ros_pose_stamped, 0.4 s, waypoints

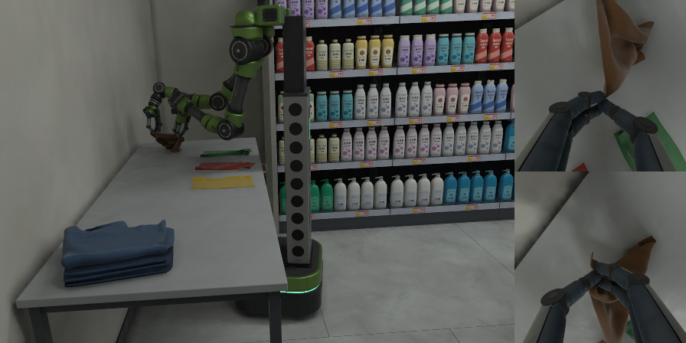R 701 -146 925, 0 0 -100, -46 -89 0, 0, tips 0 -8 144, 12 2 146, -12 3 146. L 525 -55 922, 33 -18 -93, -47 -88 0, 0, tips 0 6 144, 12 -3 146, -12 -3 147. Base. Camera -285 2260 1452, 16 -94 -30, -99 -15 -4
right_pose: {position: {x: 0.7007, y: -0.1455, z: 0.9251}, orientation: {x: -0.971, y: 0.239, z: 0.000, w: 0.000}}
right_gripper: {position: 0.0000}
right_thumb: {thumb_x: 0.0000, thumb_y: -0.0077, thumb_z: 0.1443}
right_index: {index_x: 0.0115, index_y: 0.0020, index_z: 0.1465}
right_middle: {middle_x: -0.0115, middle_y: 0.0028, middle_z: 0.1456}
left_pose: {position: {x: 0.5254, y: -0.0547, z: 0.9223}, orientation: {x: 0.952, y: -0.238, z: 0.186, w: 0.047}}
left_gripper: {position: 0.0000}
left_thumb: {thumb_x: 0.0000, thumb_y: 0.0058, thumb_z: 0.1441}
left_index: {index_x: 0.0115, index_y: -0.0031, index_z: 0.1460}
left_middle: {middle_x: -0.0115, middle_y: -0.0034, middle_z: 0.1467}
base: {forward: 0.0000, left: 0.0000, turn_left: 0.000}

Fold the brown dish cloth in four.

right_pose: {position: {x: 0.7009, y: -0.1455, z: 0.9757}, orientation: {x: -0.971, y: 0.239, z: 0.000, w: 0.000}}
right_thumb: {thumb_x: 0.0000, thumb_y: 0.0190, thumb_z: 0.1276}
right_index: {index_x: 0.0115, index_y: -0.0212, index_z: 0.1330}
right_middle: {middle_x: -0.0115, middle_y: -0.0173, middle_z: 0.1341}
left_pose: {position: {x: 0.5255, y: -0.0539, z: 0.9734}, orientation: {x: 0.952, y: -0.238, z: 0.186, w: 0.047}}
left_thumb: {thumb_x: 0.0000, thumb_y: -0.0204, thumb_z: 0.1277}
left_index: {index_x: 0.0115, index_y: 0.0174, index_z: 0.1340}
left_middle: {middle_x: -0.0115, middle_y: 0.0196, middle_z: 0.1335}
base: {forward: 0.0000, left: -0.0001, turn_left: 0.000}
